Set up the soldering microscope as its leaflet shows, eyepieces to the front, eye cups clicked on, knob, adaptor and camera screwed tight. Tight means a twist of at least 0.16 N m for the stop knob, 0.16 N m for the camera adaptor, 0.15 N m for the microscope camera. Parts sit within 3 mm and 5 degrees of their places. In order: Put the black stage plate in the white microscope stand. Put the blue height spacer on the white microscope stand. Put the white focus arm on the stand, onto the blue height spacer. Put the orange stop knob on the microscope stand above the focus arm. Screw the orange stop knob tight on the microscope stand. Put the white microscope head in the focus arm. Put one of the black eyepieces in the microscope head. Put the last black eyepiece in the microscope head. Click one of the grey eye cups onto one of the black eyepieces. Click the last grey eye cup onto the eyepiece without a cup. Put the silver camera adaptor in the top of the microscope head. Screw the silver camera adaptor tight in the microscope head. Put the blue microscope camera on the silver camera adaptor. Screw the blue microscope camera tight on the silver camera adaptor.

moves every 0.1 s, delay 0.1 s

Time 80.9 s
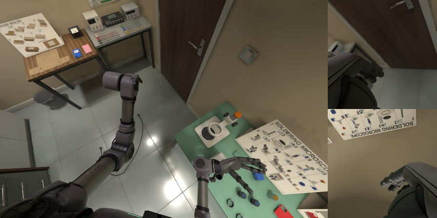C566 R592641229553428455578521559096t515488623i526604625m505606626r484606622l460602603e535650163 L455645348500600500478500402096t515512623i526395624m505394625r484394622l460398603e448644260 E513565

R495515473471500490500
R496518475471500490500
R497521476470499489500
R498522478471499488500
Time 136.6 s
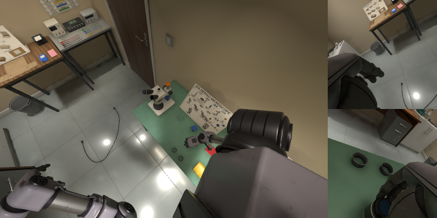C566 R558752280500600500402500480030t515525624i523571625m505570625r487567622l468567610e609634258 L380642235500600500584500446096t515512623i526395624m505394625r484394622l460398603e460641199 E443566

R498487501500499500500t501514497i499490498m500495499r500498500l500498500
R495476503499498501500t502513497i499489498m500494499
R485472510499496500500r500498500
R473473517500493500500t502514497
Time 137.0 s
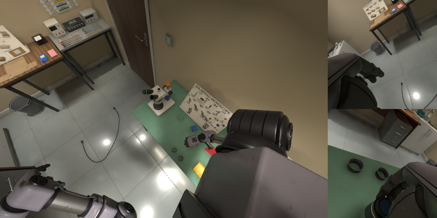C566 R554742282500600499403500477029t515526624i523570625m505570625r488565622l468566610e613629258 L380641235500600500584500446096t515512623i526395624m505394625r484394622l460398603e460639199 E443566

R464475523501491499500
R461476526502490497500
R459476528503490496500
R458476529504490495500
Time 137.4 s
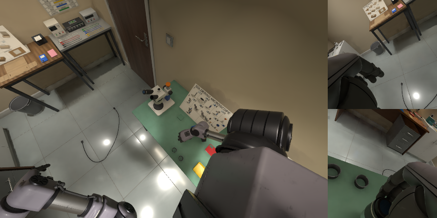C566 R538733293504600502407504463029t515526624i523570625m505569625r488564622l468566610e608636262 L380642235500600500584500446096t515512623i526395624m505394625r484394622l460398603e460641199 E443566

R459476528505491494500
R458476526505492493500
R457475526506492493500
R458475525507492493500
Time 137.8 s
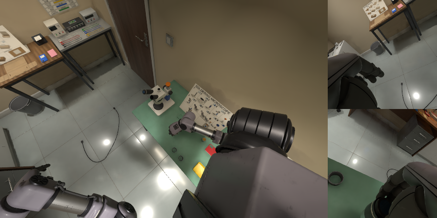C566 R520721305512599511414516452029t515526624i523570625m505569625r488564622l468566610e593643267 L380641235500600500584500446096t515512623i526395624m505394625r484394622l460398603e460639199 E443566

R458474524507493492500
R457474524508494492500
R457474524508495491500
R459474522508496491500
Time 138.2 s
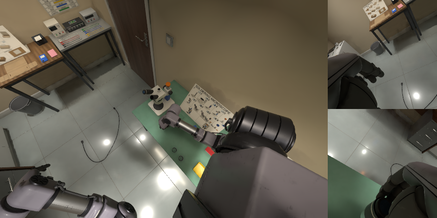C566 R503712316523595523421532447029t515526624i523570625m505569625r488564622l468566610e569652268 L380642235500600500584500446096t515512623i526395624m505394625r484394622l460398603e460641199 E443566

R457472522509496491500
R457471522509495490500
R458471521507494490500
R459470522506494489500
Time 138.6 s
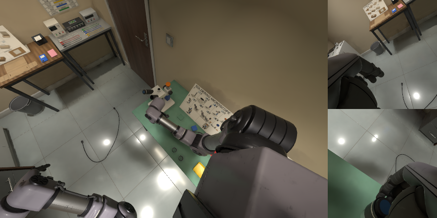C566 R486699326533587536431549447029t515526624i523570625m505569625r488564622l468566610e541652270 L380642235500600500584500446096t515512623i526395624m505394625r484394622l460398603e460641199 E443566

R462470525505493488500
R465469529504492486500
R471469533502492485500
R478470534500492486500
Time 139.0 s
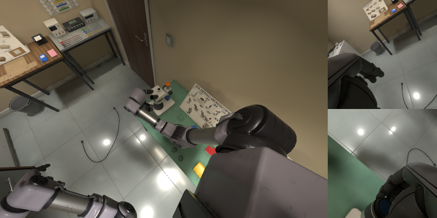C566 R471686339546577545448564443029t515526624i523570625m505569625r488564622l468566610e517643281 L380642235500600500584500446096t515512623i526395624m505394625r484394622l460398603e460641199 E443566

R486473534498494487500
R494479531497496489500
R503492525498497493500
R508503518499499497500
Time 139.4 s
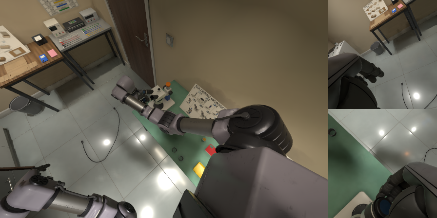C566 R469677352554570546464569438029t515526624i523570625m505569625r488564622l468566610e506632295 L380642236500600500584500446096t515512623i526395624m505394625r484394622l460398603e460641199 E443566

R507506509
R502502503
hold
hold
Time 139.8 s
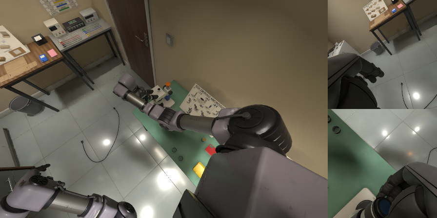C566 R470678354555570546464569437029t515526624i523570625m505569625r488564622l468566610e507631297 L380642235500600500584500446096t515512623i526395624m505394625r484394622l460398603e460641199 E443566

R503502502500499501500
R505503503
R505504504500499501500
R504505504
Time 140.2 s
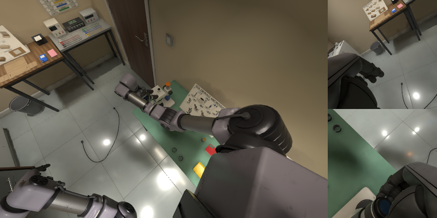C566 R472679356554571546464569437029t515526624i523570625m505569625r488564622l468566610e509632297 L380642235500600500584500446096t515512623i526395624m505394625r484394622l460398603e460641199 E443566

R504506504
R506507505t503514497m500494498
R506507505
R506506504
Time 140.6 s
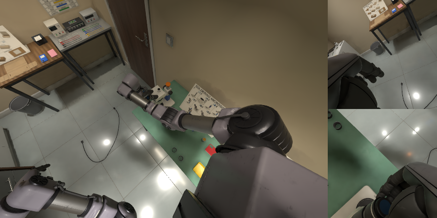C566 R474682357553571546464569437029t516526624i523570625m505569625r488564622l468566610e511633298 L380642235500600500584500446096t515512623i526395624m505394625r484394622l460398603e460641199 E443566

R503504503
hold
hold
R501500500
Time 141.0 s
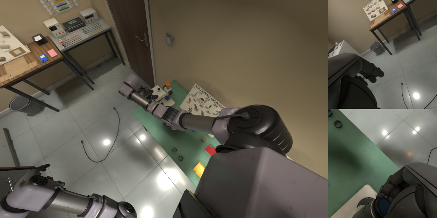C566 R475683358553571547464569437029t516526624i523570626m505569625r488564622l468566610e511633298 L380642235500600500584500446096t515512623i526395624m505394625r484394622l460398603e460641199 E443566

Rt500511497i499492498m500496498
Rt500504499i500497499m500499499
Rt500499500i500501500m500501500
Rr500501500l500501500
Rt501499500i500501500m500501500r500502500l500502500
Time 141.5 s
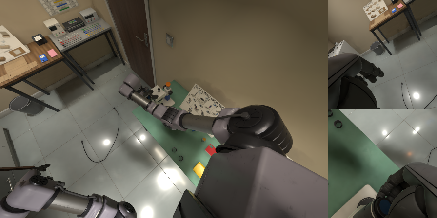C566 R475683358553571547464569437032t516524624i523572626m505571625r488565622l468566610e511633298 L380642235500600500584500446096t515512623i526395624m505394625r484394622l460398603e460641199 E443566

Rt501499500r500502500
Rt500497500i500503500m500503500r500504500l499504500
Rt500493500i501506500m500507500r499508500l498508500
Rt499490500i501509500m500510500r499514500l497512500
Rt499491500l498511500
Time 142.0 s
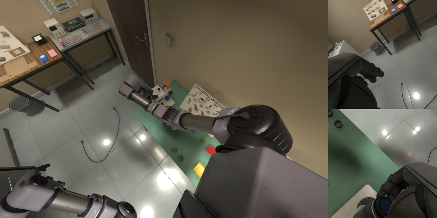C566 R475683358553571547464569437042t516520624i523577626m505576625r487572622l467573610e511633298 L380642235500600500584500446096t515512623i526395624m505394625r484394622l460398603e460641199 E443566

Ri500503500m500504500r499507500
hold
R499499499
R492490493
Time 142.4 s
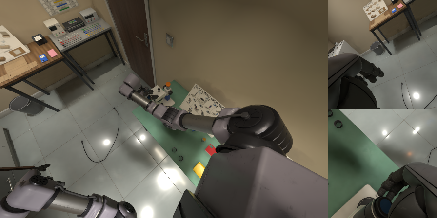C566 R475683358553571547464569437054t515512624i524581626m505582625r486581622l465581610e511633298 L380642235500600500584500446096t515512623i526395624m505394625r484394622l460398603e460641199 E443566

R485482487
R483485481501501503500
R486495476503502506500
R493509468503504510500
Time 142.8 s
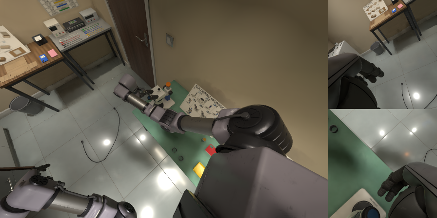C566 R468678350551572547460568439054t515512624i524581626m505582625r486581622l465581610e509634292 L380642235500600500584500446096t515512623i526395624m505394625r484394622l460398603e460641199 E443566

R499520462502505513500
R510528462498505514500
R519532463495505513500
R527534466492504511500
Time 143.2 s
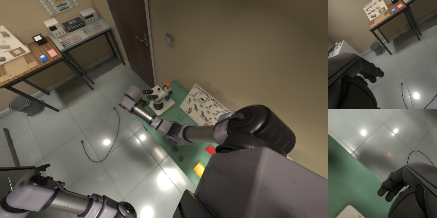C566 R471689334539582543443558441054t515512624i524581626m505582625r486581622l465581610e522645278 L380642235500600500584500446096t515512623i526395624m505394625r484394622l460398603e460641199 E443566

R530534469489502509500
R532533471488500508500
R532531471489500507500
R533531468489500507500
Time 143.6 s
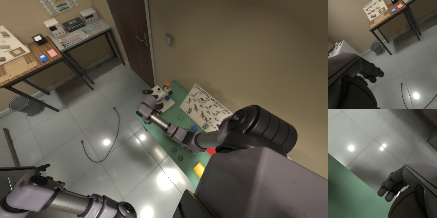C566 R484704320528592528436540435054t515512624i524581626m505582625r486581622l465581610e542652271 L380642235500600500584500446096t515512623i526395624m505394625r484394622l460398603e460641199 E443566

R532530467490500507500
R530530466491500507500
R529531465492501508500
R528530465494502508500
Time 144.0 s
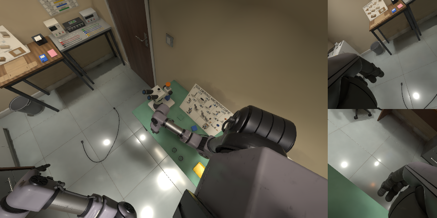C566 R497717304518597515432524431054t515512624i524581626m505582625r486581622l465581610e561653264 L380642235500600500584500446096t515512623i526395624m505394625r484394622l460398603e460641199 E443566

R529530464495502507500
R529530462495502507500
R528530463495502507500
R529530464495502506500
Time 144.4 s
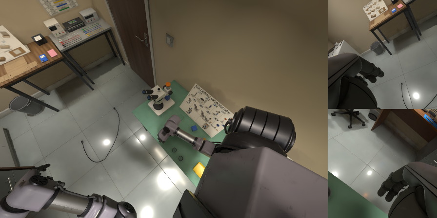C566 R509730288508599508428511432054t515512624i524581626m505582625r486581622l465581610e576650254 L380642235500600500584500446096t515512623i526395624m505394625r484394622l460398603e460641199 E443566

R530529465495502506500
R528530468496502505500
R527532472496501504500
R518531481
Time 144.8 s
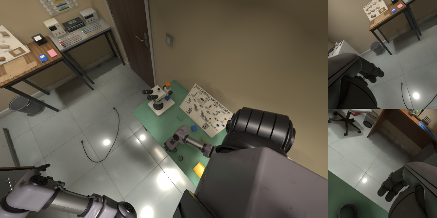C566 R520742274501600501426501433054t515512624i524581626m505582625r486581622l465581610e583645250 L380641235500600500584500446096t515512623i526395624m505394625r484394622l460398603e460639199 E443566

R510528491499501501500
R502518497
hold
hold
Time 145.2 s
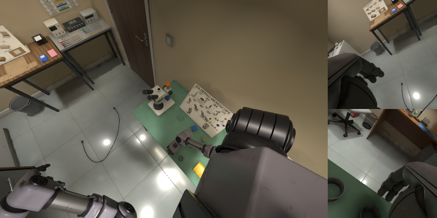C566 R523752271500600500425500434054t515512624i524581626m505582625r486581622l465581610e582647251 L380642235500600500584500446096t515512623i526395624m505394625r484394622l460398603e460641199 E443566

hold
R500509500
R500518500
R500518501
R500514501
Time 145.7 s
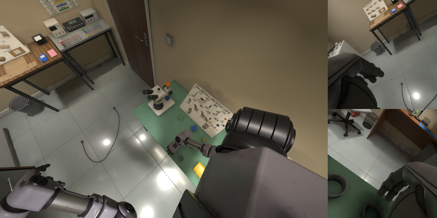C566 R523755271500600500425500434054t515512624i524581626m505582625r486581622l465581610e578647254 L380641235500600500584500446096t515512623i526395624m505394625r484394622l460398603e460639199 E443566

R500508500
hold
hold
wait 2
Rt500503500i500498500m500499500r500498500
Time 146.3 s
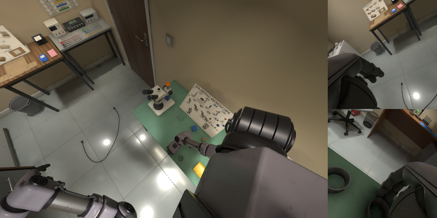C566 R523759271500600500425500434054t515512624i524581626m505582625r486581622l465581610e577650254 L380642235500600500584500446096t515512623i526395624m505394625r484394622l460398603e460641199 E443566

Rt500507500i500495500m500495500r500495500l501496500
Rt500510500i499492500m500492500r501491500l501493500
Rt500511500i499490500m500490500r501490500l502491500
Rt500509500m500489500r501494500l502490500
Rt500503499i500497499m500499500r500496500l501494500
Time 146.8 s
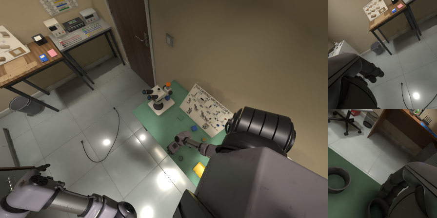C566 R523759271500600500425500434035t515523624i523572626m505572625r487571622l466573610e577650254 L380642235500600500584500446096t515512623i526395624m505394625r484394622l460398603e460641199 E443566

Rt501508498i500495499m500501500
Rt501515496i499492498m500500499
R500498500m500498499
R499487501t501515497i499489498m500495499r500498500l500498500
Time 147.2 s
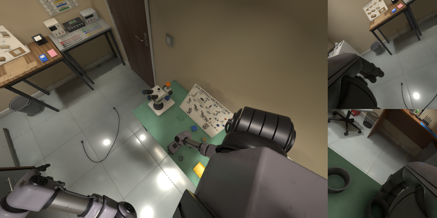C566 R523759271500600500425500434032t515525624i523572625m505572625r487569622l467569610e577649254 L380642235500600500584500446096t515512623i526395624m505394625r484394622l460398603e460641199 E443566

R496474504t502514497r500497500
R487468511500499499500
R478467519501498497500
R469467527502497496500
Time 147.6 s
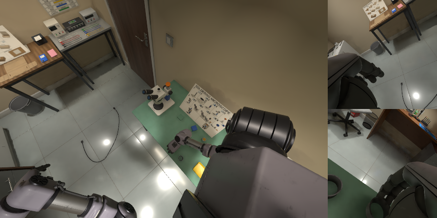C566 R519747275501600500426501433032t515525624i523572626m505572625r488566622l468567610e580647252 L380641235500600500584500446096t515512623i526395624m505394625r484394622l460398603e460639199 E443566

R467469530502497495500
R466470533503498494500
R466471534503499493500
R467471534504499493500
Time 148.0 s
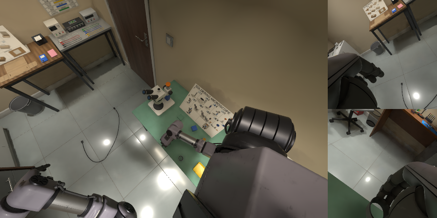C566 R506735288509599504429510431032t515525624i523572626m505572625r488566622l468567610e569652258 L380642235500600500584500446096t515512623i526395624m505394625r484394622l460398603e460641199 E443566

R467471533505499492500
R467471532505499491500
R466469532505499491500
R467468533505499491500
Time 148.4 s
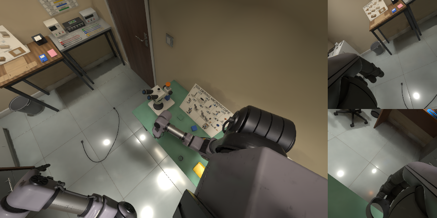C566 R492720303521597511432523430032t515525624i523572626m505572625r488566622l468567610e552651266 L380641235500600500584500446096t515512623i526395624m505394625r484394622l460398603e460639199 E443566

R469469531505500491500
R469468531505500490500
R469466532506500490500
R471465532507500491500
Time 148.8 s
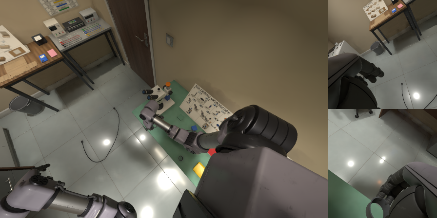C566 R479706317534592518436537432032t515525624i523572626m505572625r488566622l468567610e532648275 L380641235500600500584500446096t515512623i526395624m505394625r484394622l460398603e460639199 E443566

R472466532507501491500
R473467534507501492500
R475468536508501493500
R478469539509501493500
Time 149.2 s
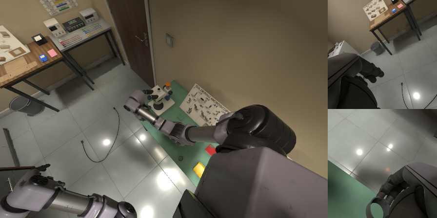C566 R468693331545585527441551438032t515525624i523572626m505572625r488566622l468567610e515641285 L380642235500600500584500446096t515512623i526395624m505394625r484394622l460398603e460641199 E443566

R479471541510501494500t503515497
R482474542511501496500
R484476543511501497500
R488480540510500498500
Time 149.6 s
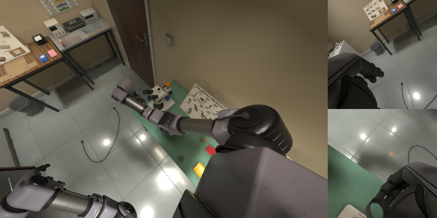C566 R460681350553576538445565448032t516525624i523572626m505571625r488566622l468567610e503628296 L380642235500600500584500446096t515512623i526395624m505394625r484394622l460398603e460641199 E443566

R494485535508499498500
R501496527505499499500
R505503520503500500500
R505505510502500500500
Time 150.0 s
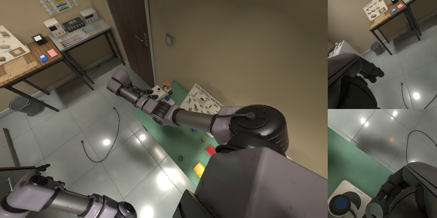C566 R458676364555570545446571454032t516525624i523572626m505571625r488566622l468567610e500622303 L380642235500600500584500446096t515512623i526395624m505394625r484394622l460398603e460641199 E443566

hold
hold
R500500500
hold
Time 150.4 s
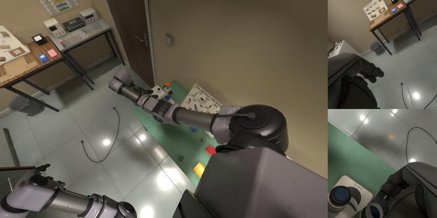C566 R459677366555570546446572455032t516525624i523572626m505571625r488566622l468567610e500622303 L380642235500600500584500446096t515512623i526395624m505394625r484394622l460398603e460641199 E443566

R502502502
R505503504
R505504504
R504504504
R503504503
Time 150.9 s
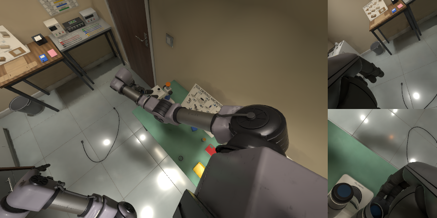C566 R461678367555570546447572455032t516525624i523572626m505571625r488566622l468567610e501622304 L380642235500600500584500446096t515512623i526395624m505394625r484394622l460398603e460641199 E443566

R504505503
hold
hold
Rt501514496i499488497
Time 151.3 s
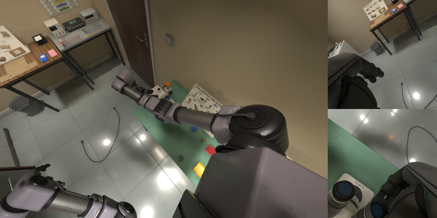C566 R461679368554570546446571455031t516525624i523572625m505571625r488566622l468567610e502623304 L380642235500600500584500446096t515512623i526395624m505394625r484394622l460398603e460641199 E443566

R502502501500500500500
R501500500
hold
hold
hold
R500500500
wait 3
Rt501514497i499490498
Rt500507498i500495499m500498499
Rt500499500i500500501m500501500
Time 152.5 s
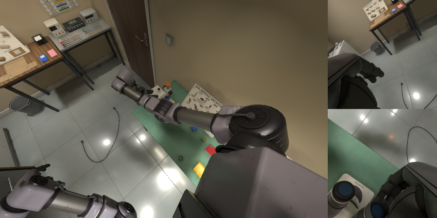C566 R461679368555570546446571455032t515525624i523572625m505571625r488566622l468567610e502623304 L380642235500600500584500446096t515512623i526395624m505394625r484394622l460398603e460641199 E443566

Ri500501500r500501500l500501500
Rm500501500
Rt500499500i500501499m500501500r500502500l500502500
Ri500501500m500502500r500502500l499502500
Rt500494500i500505500m500505500r499506500l499506500
Rt500491500i501508500m500508500r499511500l498511500
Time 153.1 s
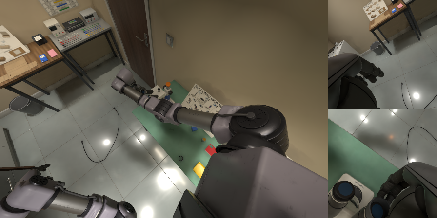C566 R461679368555570546446571455039t515521624i523575625m505575625r487569622l467570610e502623304 L380642235500600500584500446096t515512623i526395624m505394625r484394622l460398603e460641199 E443566

Rt500491500r499511500l498511500
Ri500503500r499509500l498508499
hold
Rl500501500
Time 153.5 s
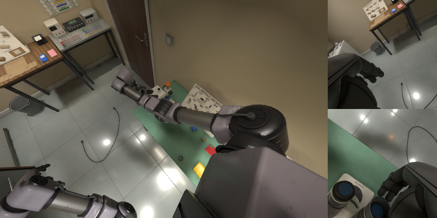C566 R461679368555570546446571455054t515513624i524581625m505581625r486581622l465582609e502623304 L380642235500600500584500446096t515512623i526395624m505394625r484394622l460398603e460641199 E443566

R497496496
R492489490499500500500
R492491481498500500500
R499498473497499500500
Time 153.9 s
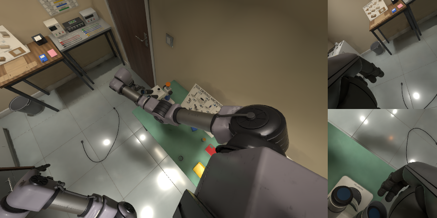C566 R459676363554571545446571454054t515512624i524581625m505581625r486582622l465582610e501623301 L380642236500600500584500446096t515512623i526395624m505394625r484394622l460398603e460641199 E443566

R508508464495499500500
R515515457493499501500
R520519454492499501500
R524521454492499502500
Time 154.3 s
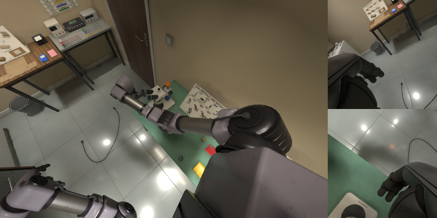C566 R464681345552576540446565447054t515512624i524581625m505581625r486582622l465582610e509635290 L380642235500600500584500446096t515512623i526395624m505394625r484394622l460398603e460641199 E443566

R525523457492499503500
R528526459492499504500
R529528461492499505500
R530529462492498507500
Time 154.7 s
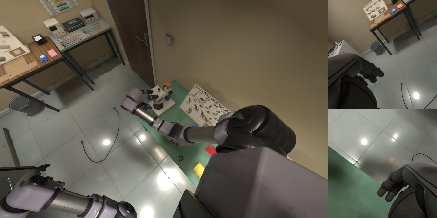C566 R475692327546583532443555439054t515512624i524581625m505581625r486582622l465582610e523646277 L380642235500600500584500446096t515512623i526395624m505394625r484394622l460398603e460641199 E443566

R530530463492498508500
R531530465493499508500
R531530466493499508500
R532530465493499509500
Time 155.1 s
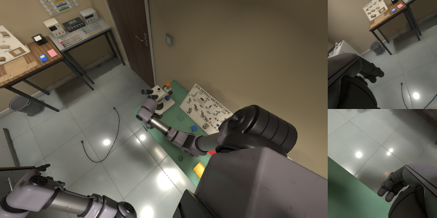C566 R488706311535591523439541432054t515512624i524581625m505581625r486582622l465582610e542652265 L380642235500600500584500446096t515512623i526395624m505394625r484394622l460398603e460641199 E443566

R532529464494499509500
R533528463494500509500
R532527463494500509500
R533526463494501509500
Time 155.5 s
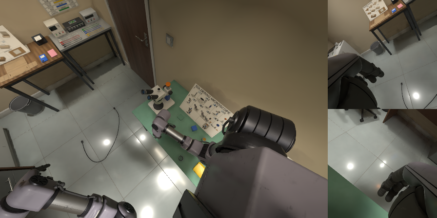C566 R501716295522596515435526429054t515512624i524581625m505581625r486582622l465582610e562650254 L380641235500600500584500446096t515512623i526395624m505394625r484394622l460398603e460639199 E443566

R533525463495501508500
R534525462495501508500
R532524462495502508500
R533524462495502507500
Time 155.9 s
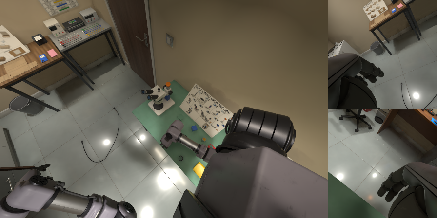C566 R515727278510599508431512429054t515512624i524581625m505581625r486582622l465582610e579645245 L380641235500600500584500446096t515512623i526395624m505394625r484394622l460398603e460639199 E443566

R533525462496502506500
R532525463496503505500
R532526465496504505500
R531527469497504504500
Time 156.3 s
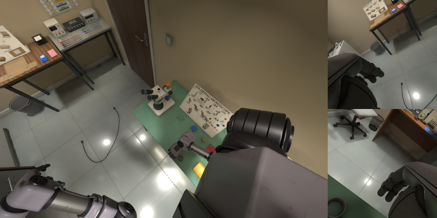C566 R529740261502600501427502432054t515512624i524581625m505581625r486582622l465582610e590641238 L380642235500600500584500446096t515512623i526395624m505394625r484394622l460398603e460641199 E443566

R524528477
R514528486500501501500
R505520494500501501500
R502509498
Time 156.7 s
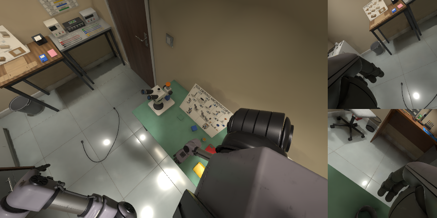C566 R536750255500600500425500434054t515512624i524581625m505581625r486582622l465582610e590639239 L380640235500600500584500446096t515512623i526395624m505394625r484394622l460398603e460639199 E443566

hold
hold
R500501500
R500509501
R500517501
